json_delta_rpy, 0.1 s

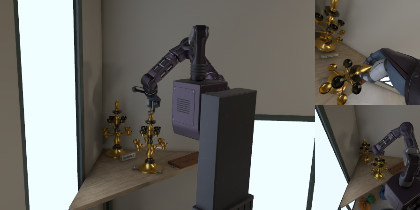R 459 -122 314, 0 0 -100, 54 -84 0, 22, tips 14 22 104, 20 57 106, 4 56 106, -9 35 47, -18 35 43. Base. Camera -804 1033 704, 71 -68 -20, -69 -73 2

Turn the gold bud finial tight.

{"arm": {"position": {"x": -0.3, "y": 0.9, "z": 0.1}, "rotation": {"roll": 0.0, "pitch": -0.2, "yaw": -0.4}, "grip": 0.33, "thumb": {"thumb_x": 0.1, "thumb_y": -2.1, "thumb_z": 0.1}, "index": {"index_x": 0.1, "index_y": 1.8, "index_z": 0.1}, "middle": {"middle_x": 0.0, "middle_y": 2.2, "middle_z": 0.1}}}
